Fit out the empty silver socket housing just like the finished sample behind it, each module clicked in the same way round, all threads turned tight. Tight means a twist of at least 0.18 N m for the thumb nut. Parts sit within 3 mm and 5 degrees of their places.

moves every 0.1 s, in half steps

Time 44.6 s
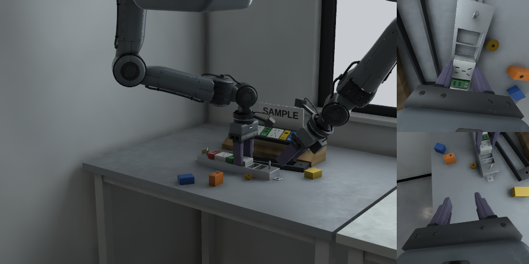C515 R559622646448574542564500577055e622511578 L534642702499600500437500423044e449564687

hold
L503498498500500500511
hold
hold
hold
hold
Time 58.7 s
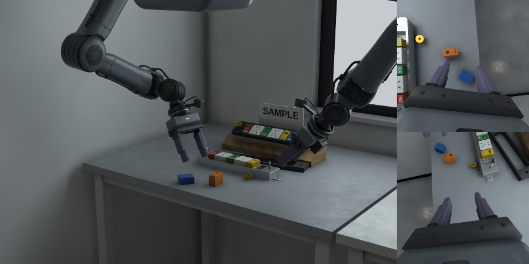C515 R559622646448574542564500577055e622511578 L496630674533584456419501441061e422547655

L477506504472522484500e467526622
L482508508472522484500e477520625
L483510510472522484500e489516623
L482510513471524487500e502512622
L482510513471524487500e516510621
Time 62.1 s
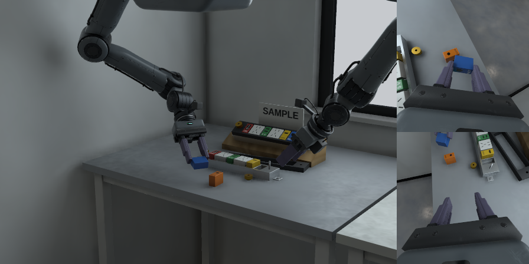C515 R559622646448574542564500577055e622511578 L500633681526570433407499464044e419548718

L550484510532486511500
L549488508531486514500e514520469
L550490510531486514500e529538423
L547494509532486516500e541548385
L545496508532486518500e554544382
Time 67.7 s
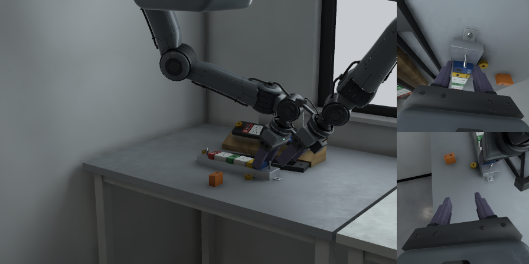C515 R559622646448574542564500577055e622510578 L547640692464589530436500423055e485560697

hold
hold
hold
L493476509497498499500
R499498503 L483456522496494498500
R496486521499498498500 L465456546495488491500e432512531
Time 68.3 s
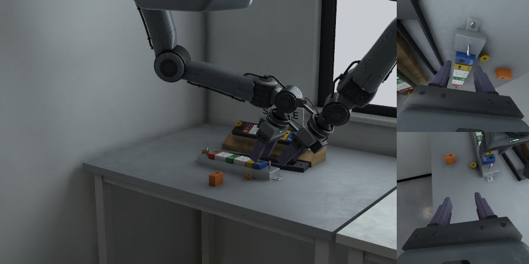C515 R559622646448575542563500577055e622510578 L545634695465590527439500421055e480562698

R496474544499496498520 L450464565491484489500e410510537
R494478573498494497500 L441474577489480486500
R492490593495492496500 L441486581491478485487
R488498602495492496500 L441496581493480483500
R491506603497492495500 L441502581492480482500
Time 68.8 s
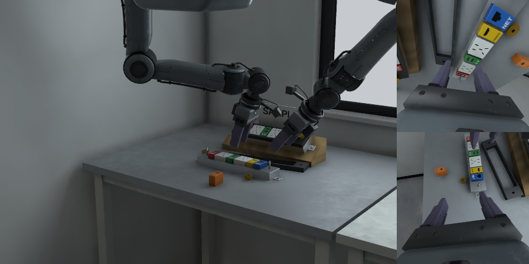C515 R557618669449578537558500581075e624512595 L529630716475596512455500411055e456563702

R490512601497492495500 L441506581492480482500
R492514600496492493500 L443508580494480482500
R493516602496492493500 L444512582494478482500
R493520602497492495500 L444516582494478482500
R491526598497492495500 L443522580496480481500
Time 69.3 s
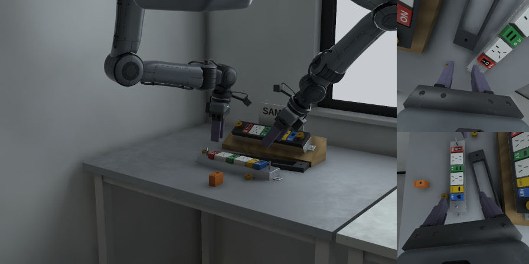C515 R554623697450581530552500586075e618517623 L513633738491600502474499403042e445563687

R491530598497492495500 L447524575499482482500
R492536596497494495500 L459526557499486487500
R494542587497494495500 L476524538499490491500
R496542560499496494500 L491516517
R497536534500498496500
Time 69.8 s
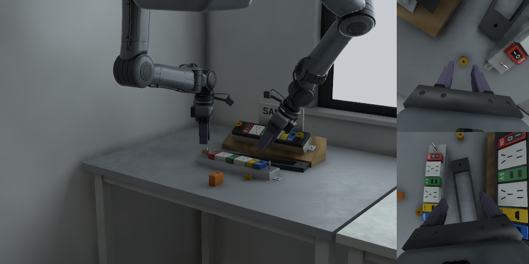C515 R552634719452584525547500588075e602523646 L505638750500600500484500401042e453563677

R500522512 L501502497
R502508503
hold
hold
hold
hold
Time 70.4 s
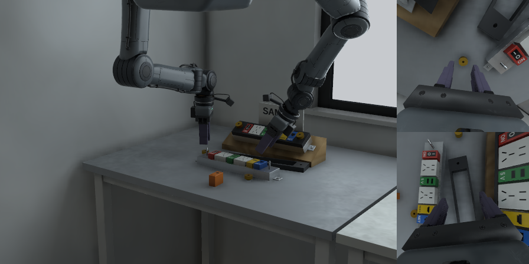C515 R552636720452584525547500588075e599525648 L505638749500600500484500401042e453563678

R500520500
R500540500501498502500
R497548499
R502542499500500500473
R502526499
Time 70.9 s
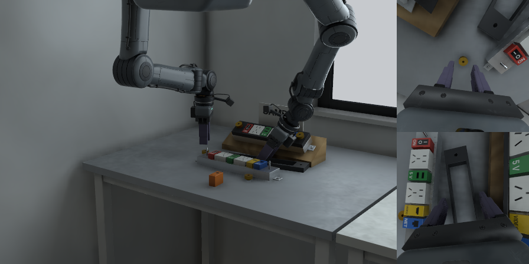C515 R552645720451584525546500589075e591530650 L505638749500600500484500401042e453563678

R500512500
hold
R500502500
hold
hold
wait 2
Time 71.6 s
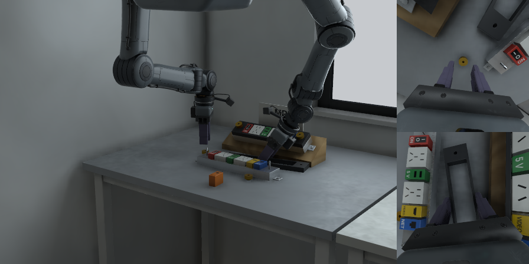C515 R552646720451584525546500589058e590531651 L505638749500600500484500401042e453563678

R500474500
R499444498
R500418500
R496404498500502500500
R488396495
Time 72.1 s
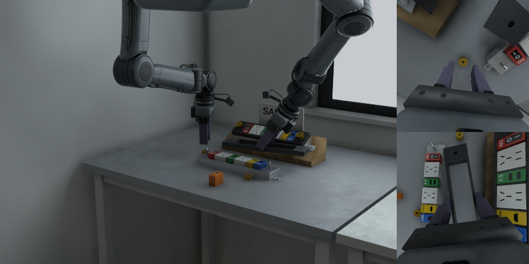C515 R552630719452584526547500588058e603522647 L505638749500600500484500401042e453563678

R479400489501504502500
R461416481501510502500
R444440473498514501500
R432490468498514501500
R431540466500516500500
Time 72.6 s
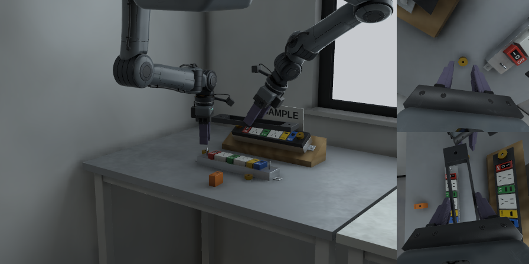C515 R540612714455584530555500583058e611516641 L505638749500600500484500401042e453563678

R438572467501516502500
R451582473501512502500
R469570483500508500500
R481548491
R494524497
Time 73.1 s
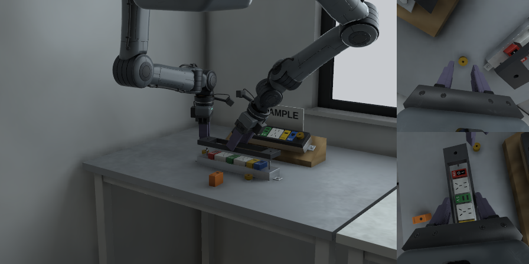C515 R528631707458584534563500577058e602530639 L505638749500600500484500401042e453563678

R499508498
hold
hold
R503502501
R503506501
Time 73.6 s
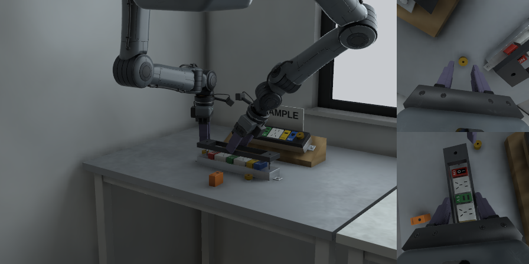C515 R529632707458584534563500577058e602530639 L505638749500600500484500401042e453563678

R502508499501500502500
R499510498
R500510500
R500506500
R500502500
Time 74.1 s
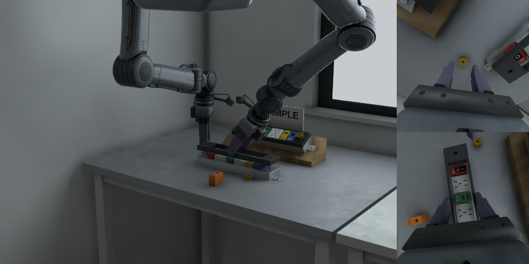C515 R529634707457584535563500577058e601532638 L505638749500600500484500401042e453563678

hold
hold
R500510500
R500520500
R500522500
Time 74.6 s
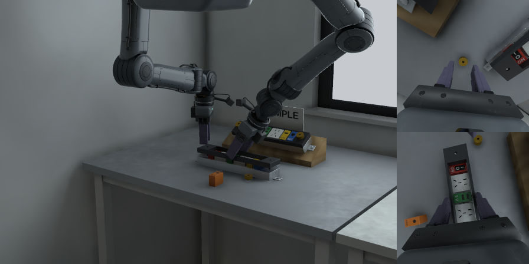C515 R529637707457583535563501577058e600533638 L505638749500600500484500401042e453563678

R500520500
R500514500
R500510500
hold
hold
R502502499500500500511
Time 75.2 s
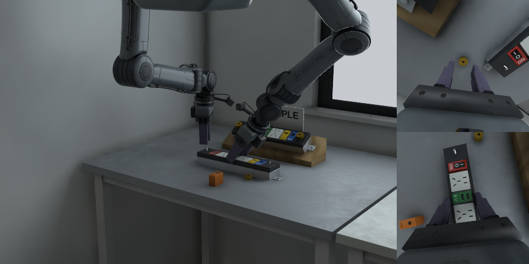C515 R528640707457583535563500577058e598534639 L505638749500600500484500401042e453563678

R502500499
hold
hold
hold
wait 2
R504478495497514495500
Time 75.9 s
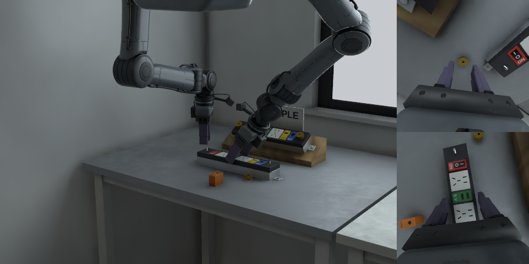C515 R529639707458584535564500577069e598534639 L505638749500600500484500401042e453563678

R507458489493528492500
R509458481488542491500
R513470474483554487500
R512480470481558488500
R512486470481560491473
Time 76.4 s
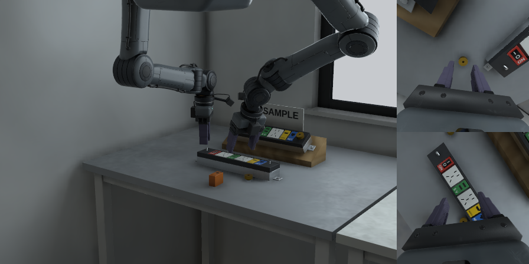C515 R532630700484592536592501540069e601535633 L505638749500600500484500401042e453563678

R513492467479560492500
R513496467478560494500
R510500466477560497500
R509502464477560500500
R506506464476560503500
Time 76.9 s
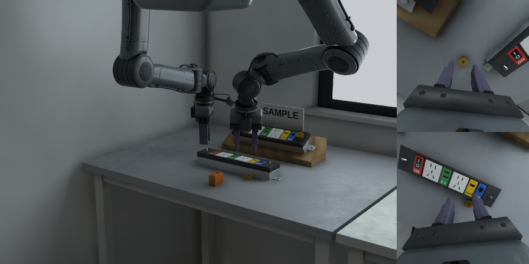C515 R535629691502598520599501484042e592545627 L505638749500600500484500401042e453563678

R506512464475560505500e448536491
R505520465476562507500
R503526466479558508500
R500534472485544509500
R500536484490528506500
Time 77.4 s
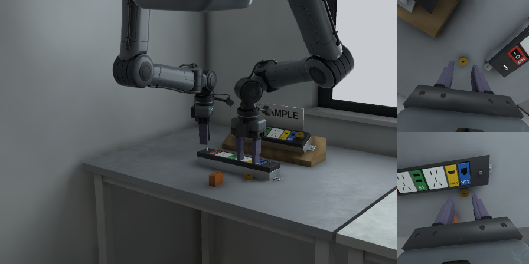C515 R537636683500600501579500439042e582553623 L505638749500600500484500401042e453563678

R502522492
hold
R500500500
hold
R500504500 L500502500
R500520500 L502520499
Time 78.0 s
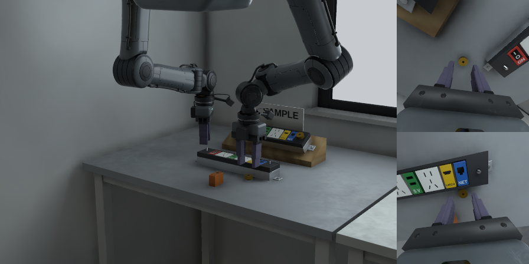C515 R537638682500600499577500437042e581553623 L505638749500600500484500401042e453563678

R502538499 L503538498497500499500e504502511
R502544499 L503542498e505502513
R501540502503500501475 L498538501500500500476e506502510
R500526500 L500526500
R502512499 L502512499
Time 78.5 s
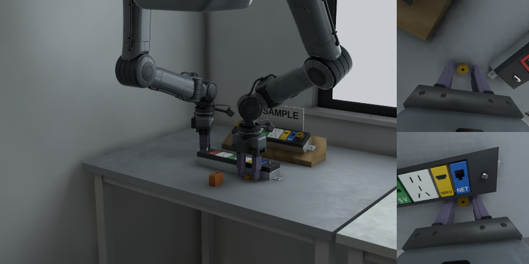C515 R537648682500600500577500437042e580553623 L505648749500600499484499401042e454564680

R500504500
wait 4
R500500500500500500490
L500500500500500500490
hold
hold
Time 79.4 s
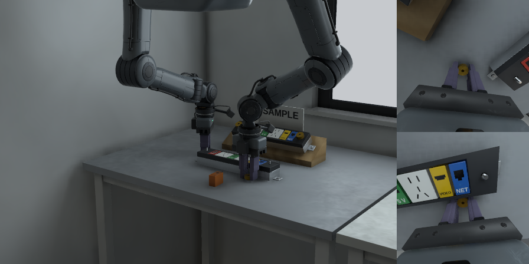C515 R537648682500600501577500437025e581553623 L505649749500600499484500401024e454564680

R500474500 L501476497500498500500
R500446500 L500450493500494500500
R501422502 L499438479500484500500
R503408501e504494514 L501436469500474500500
R505412504e528470544 L500452468500474500500
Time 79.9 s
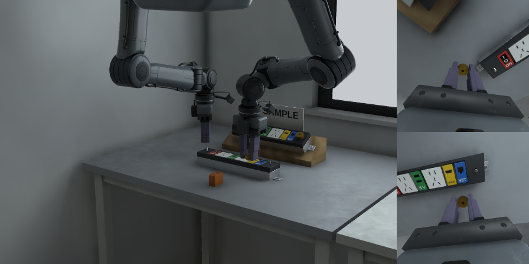C515 R537630682499600501577501437025e582553623 L505635744501600500498500400024e451563675

R506424506e559434576 L503472473498476501500
R508428505497498499500e571410588 L502482476498476501500
R514418504497492499500e571394588 L502484471500474500500
R517410501497486499500e563386579 L498488462500470500500
R522418501497478499500e550394561 L502492460500468500500
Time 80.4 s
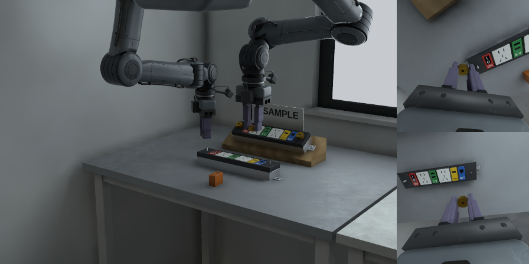C515 R540608684500600501582501443025e599529643 L505630735501600500524500403024e445561671

R525432504497470499500e539408542 L502498460501468502500
R524456505498466501500e529422529 L500506461501466502500
R520478507498464501500e521438520 L499512463500468500500
R522496506498464501500e514450515 L502518471499476498500
R523510507498464501500e511462510 L500520481500484500500
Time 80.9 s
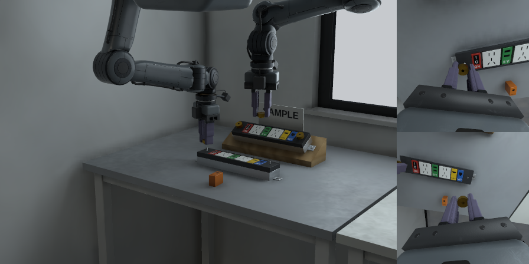C515 R547601685500600500596500473025e607509651 L506633726500600500549500413024e440559668

R523528507500466500500e505484501 L501512490
R522546506500466500500e501506495 L499504498500498500500
R520570507500470500500e496528489
R519590505500476500500e490548483
R514598504502486499500
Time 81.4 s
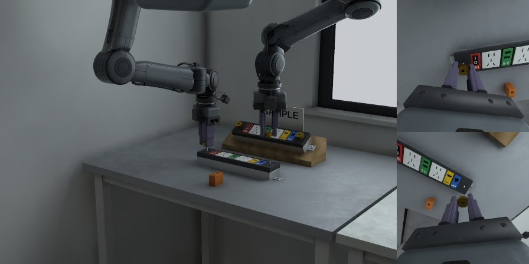C515 R552619687500600499600500500025e606513650 L506634725500600500551500414024e441559667

R508596502503494501500
R505576501
R503552501
R500526500
hold
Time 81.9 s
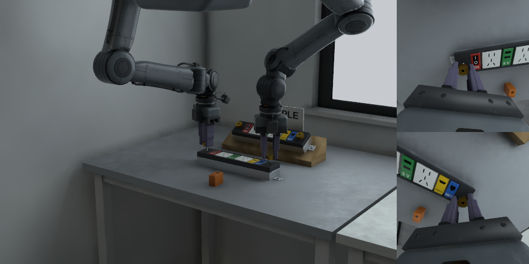C515 R553634687500600500600500501025e601522648 L506634725500600500551500414024e441559668

hold
hold
R501502502 L503502498
R499506503499500498500 L506506499
R498510501 L504510500
R500512500 L500512500
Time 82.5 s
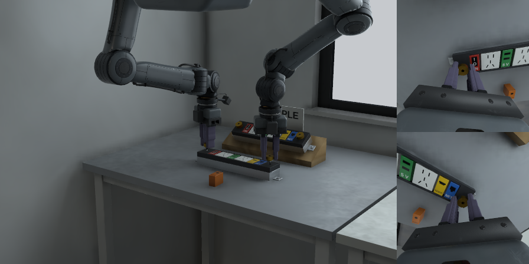C515 R553635687501600500600499501025e600523649 L507635725500600500551500414024e441559668

R502512499 L500512500
R500512500 L499518498
hold
L497516499
hold
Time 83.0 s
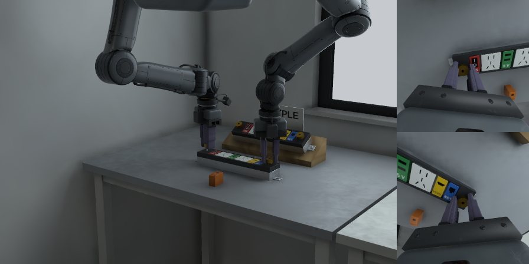C515 R553637687500600499600500501025e599524648 L507636725500600500551500414024e442559668

hold
L496514498
L496512498
L496500498
L496488498
